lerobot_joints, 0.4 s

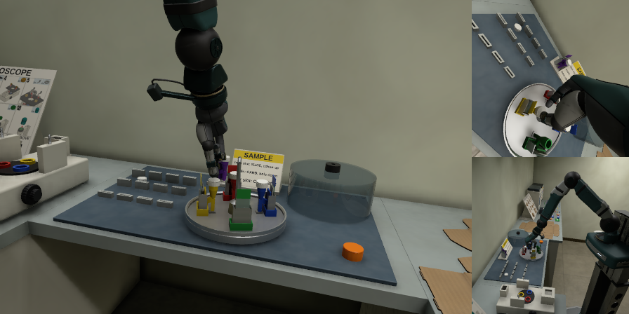R joints 38 47 112 -3 -29, 450 -309 111, -30 -13 -94, 93 -24 -26, 4, tips 16 33 122, 16 61 123, 6 43 73. Torso joints 827. Base. Camera -186 -270 313, 96 -12 -26, -10 -99 7
{"j1.pos": 38.0, "j2.pos": 46.6, "j3.pos": 112.1, "j4.pos": -2.8, "j5.pos": -28.6, "grip.pos": 4, "thumb_x.pos": 15.9, "thumb_y.pos": 33.1, "thumb_z.pos": 122.2, "index_x.pos": 16.3, "index_y.pos": 60.8, "index_z.pos": 123.2, "middle_x.pos": 6.1, "middle_y.pos": 43.4, "middle_z.pos": 72.6, "t1.pos": 827.3, "forward.pos": 0.0, "left.pos": 0.0, "turn_left.pos": 0.0}

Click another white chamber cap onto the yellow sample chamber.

{"j1.pos": 36.6, "j2.pos": 55.9, "j3.pos": 89.8, "j4.pos": 32.1, "j5.pos": -36.2, "grip.pos": 14, "thumb_x.pos": 14.8, "thumb_y.pos": 26.1, "thumb_z.pos": 124.2, "index_x.pos": 15.3, "index_y.pos": 66.8, "index_z.pos": 125.2, "middle_x.pos": 6.1, "middle_y.pos": 43.4, "middle_z.pos": 74.6, "t1.pos": 827.3, "forward.pos": -0.1, "left.pos": 0.0, "turn_left.pos": 0.0}
